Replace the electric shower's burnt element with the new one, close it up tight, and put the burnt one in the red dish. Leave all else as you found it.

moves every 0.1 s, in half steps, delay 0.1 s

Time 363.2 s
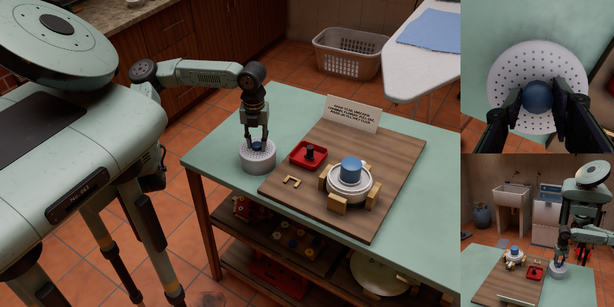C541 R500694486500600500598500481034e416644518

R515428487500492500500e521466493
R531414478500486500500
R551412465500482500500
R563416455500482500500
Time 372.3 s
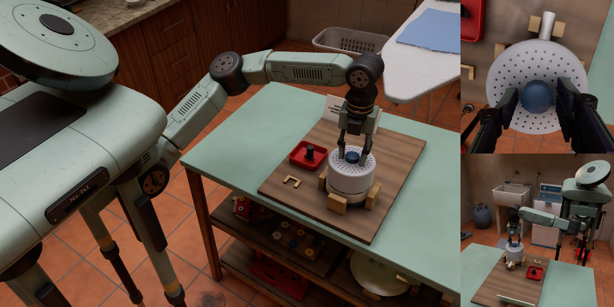C541 R563671439500600500594500466044e486626482

R500500500500388500500
R500500500500386500500
R500500500500410500500
R500500500500456500500
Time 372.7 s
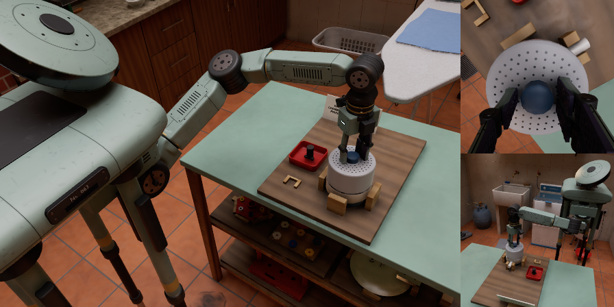C541 R563671439500600500590500544044e485625481

hold
hold
R500498500500500500476
hold
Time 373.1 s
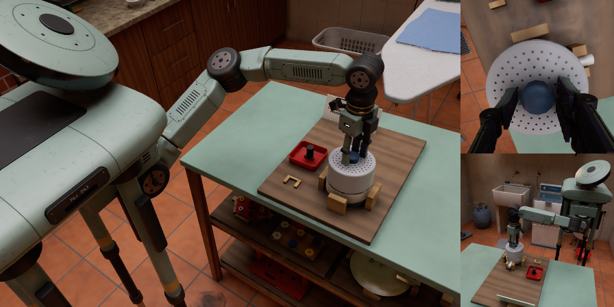C541 R563671439500600500579500561044e484623481

hold
hold
hold
hold
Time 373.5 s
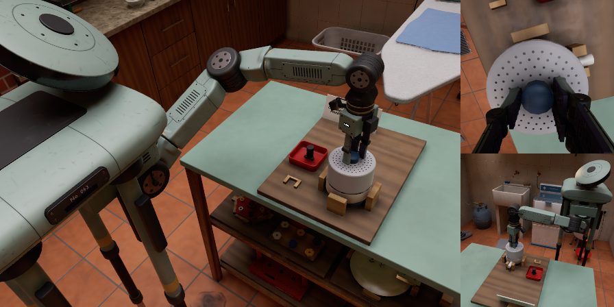C541 R563670439500600500579500561035e484623481

hold
hold
R500500500500526500500
R500500500500568500500
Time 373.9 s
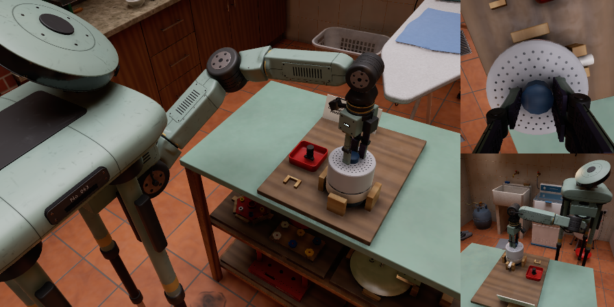C541 R563670439500600500583500556034e484624481

R500500500500600500500
R500500500500612500500
R500500500499616502500
R501500498500614500500
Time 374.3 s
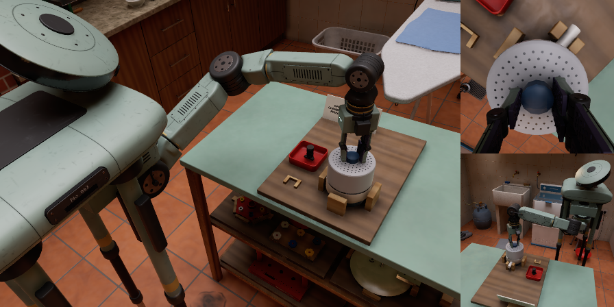C541 R563671439500600500600500493034e486627482

R501502498500614500500e511528505
R500502500500614500500
R500502500499614502500
R500502500499614502500
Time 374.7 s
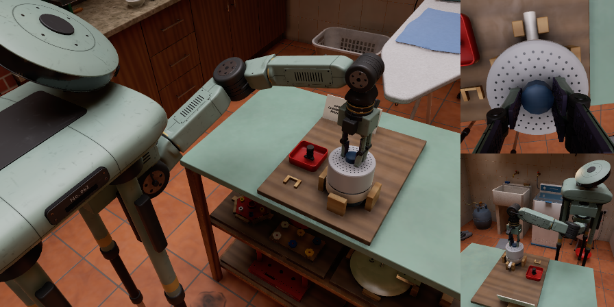C541 R563671439500600500563500422034e488632483

R501500498500614500500
R500502500500614500500
R500502500500612500500
R500502500500614500500
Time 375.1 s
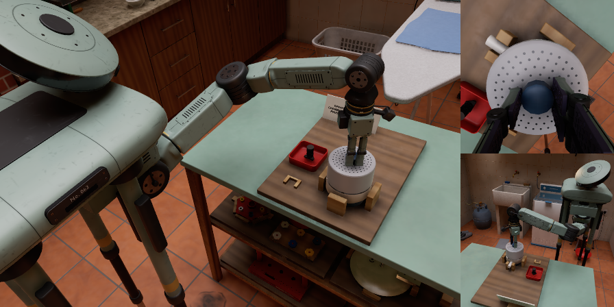C541 R563671439500600500477500403034e489636484

R500500500500616500500e501498498
R500500500500612500500
R500500500500612500500
R500500500500614500500
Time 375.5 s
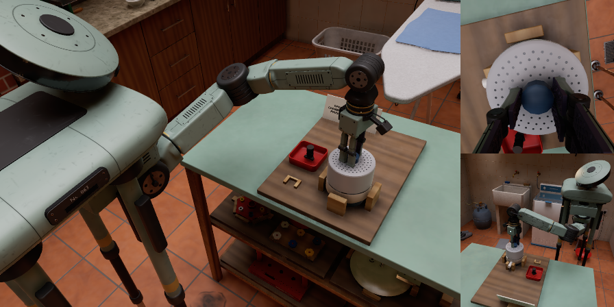C541 R563671439500600500418500443034e489637484

R500500500500614500500e496490500
R500500500500614500500
R500500500500614500500
R501500498500614500500
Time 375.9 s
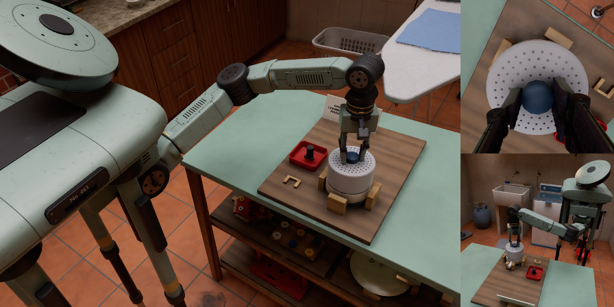C541 R563671439500600500405500531034e490637484

R501500498500614500500e496490500
R500500500500614500500
R500500500500614500500
R500500500500614500500
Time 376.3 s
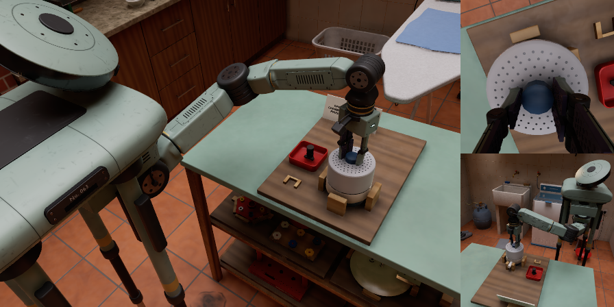C541 R563671439500600500459500591034e490637484

R500500500498614499500
R500500500498612499500
R500500500500592500500e497498501
R501500498500544500500
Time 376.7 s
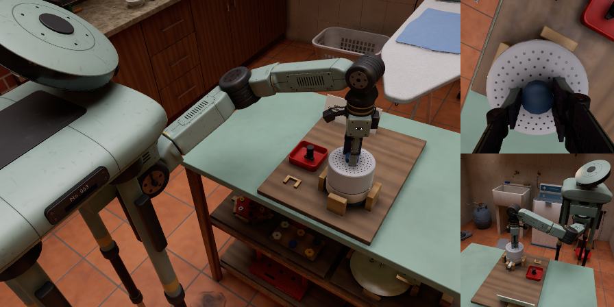C541 R563671439500600500527500596034e491640484

hold
R500500500
hold
R500500500498500499510
hold
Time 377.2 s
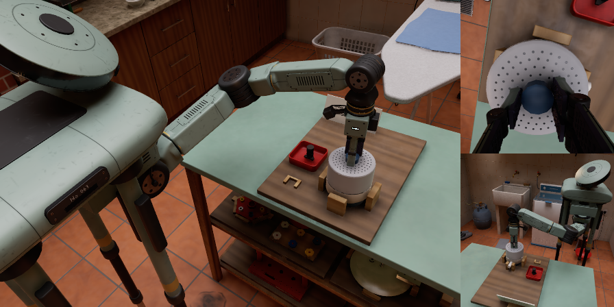C541 R563671439500600500538500593034e490639484

hold
hold
hold
hold
R500500500500476500500
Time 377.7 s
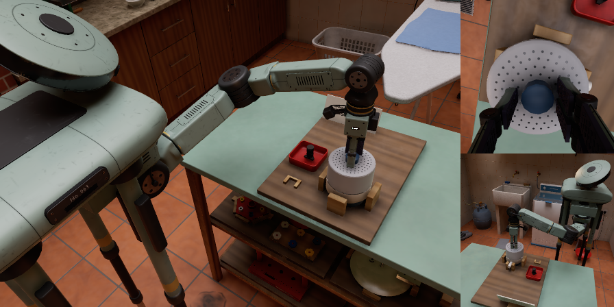C541 R563671439500600500538500593044e490639484

R500500500500434500500
R500500500500402500500
R500500500500388500500
R500500500500388500500
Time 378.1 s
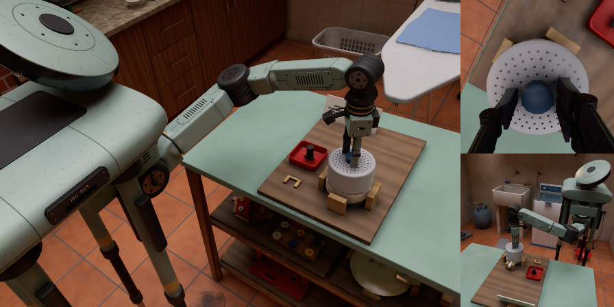C541 R563671439500600500488500599044e489636484

R500500500500390500500
R500500500500388500500
R500500500500388500500
R500500500499388502500
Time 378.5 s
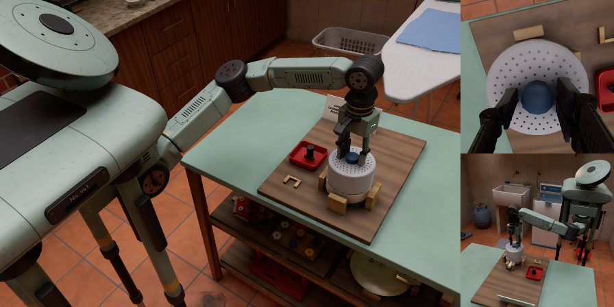C541 R563671439500600500427500568044e488634484

R500500500500388500500
R500500500500390500500
R500500500500390500500
R500500500500388500500e488472492
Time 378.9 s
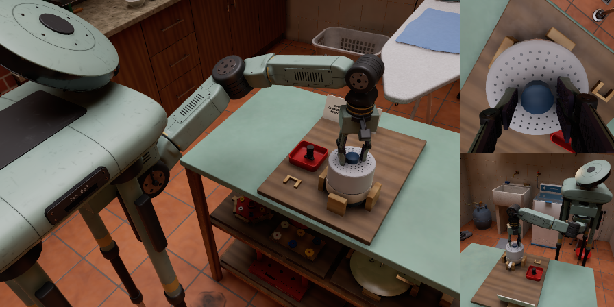C541 R563671439500600500400500495044e487630483

R500498500500390500500e495488497
R500498500500388500500e497498501
R500502500500390500500
R500502500500386500500e502504501
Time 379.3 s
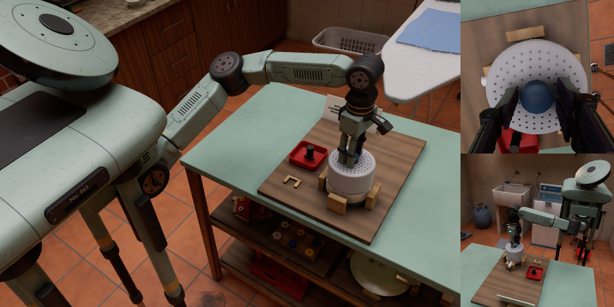C541 R563671439500600500442500419044e486626482

R500498500500386500500
R500500500500388500500e498496499
R500498500500388500500e499502502
R500500500500388500500
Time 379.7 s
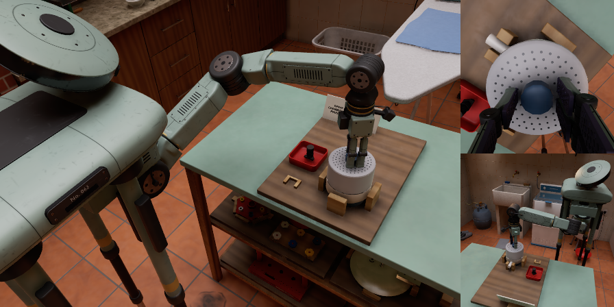C541 R563671439500600500508500400044e485626482

R499502502500388500500e500500500
R500500500500388500500e502504501
R500500500500390500500
R500500500500388500500e502502501
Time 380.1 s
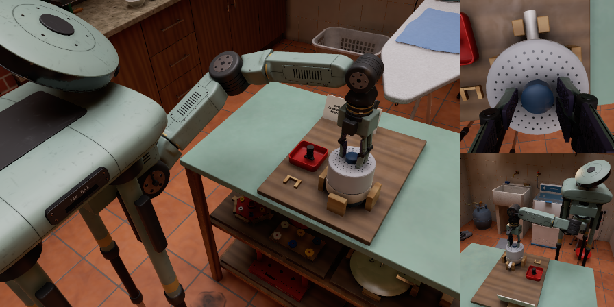C541 R563671439500600500578500437044e486627482

R500500500500388500500e502504501
R500500500500414500500
R500500500500454500500
hold
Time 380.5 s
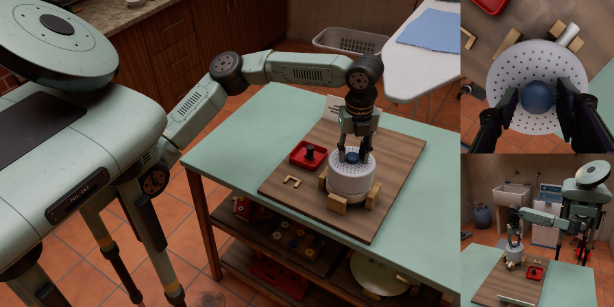C541 R563671439500600500599500511044e485626482

hold
R500500500500502500476
hold
hold
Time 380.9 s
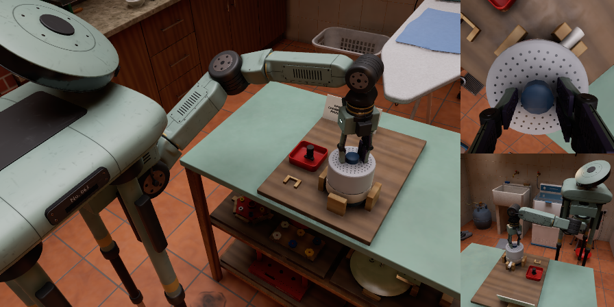C541 R563671439500600500599500512043e485626482

hold
hold
hold
hold
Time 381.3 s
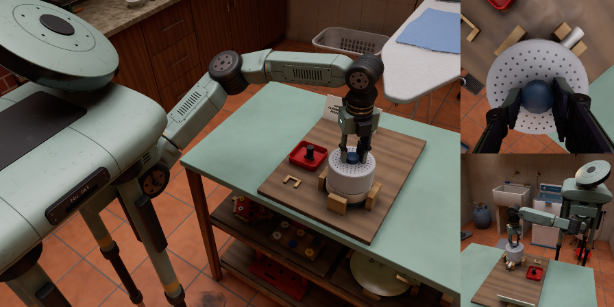C541 R563671439500600500599500512035e485626482

hold
R500500500500524500500
R500500500500568500500
R500500500500600500500
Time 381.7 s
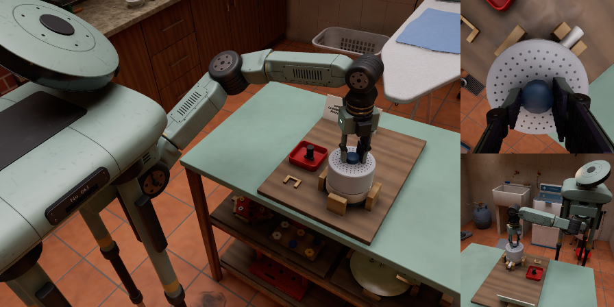C541 R563671439500600500600500506034e485626482

R500500500500610500500
R500500500500614500500
R500500500500614500500
R500500500500614500500
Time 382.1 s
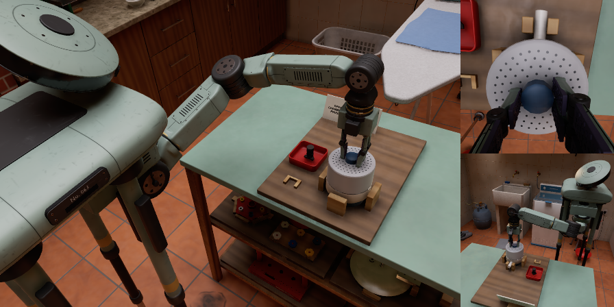C541 R563671439500600500577500436034e487631483

R501500498500614500500
R501500498500614500500
R501500498500612500500
R500500500500612500500
